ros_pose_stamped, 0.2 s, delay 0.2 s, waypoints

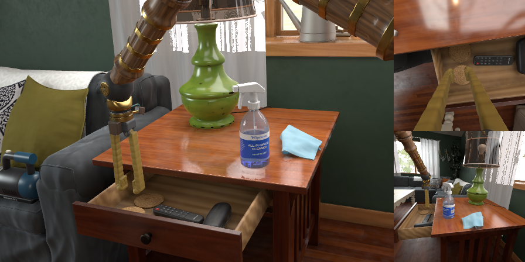R 342 996 606, 0 1 -100, 0 -100 -1, 38. Camera -645 274 1188, 85 41 -33, 41 -91 -7
pose: {position: {x: 0.3418, y: 0.9965, z: 0.6061}, orientation: {x: -1.000, y: 0.002, z: -0.001, w: 0.003}}
gripper: {position: 0.0378}

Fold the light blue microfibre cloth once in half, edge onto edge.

pose: {position: {x: 0.3798, y: 0.9691, z: 0.6914}, orientation: {x: -1.000, y: 0.001, z: -0.001, w: -0.003}}
gripper: {position: 0.0348}
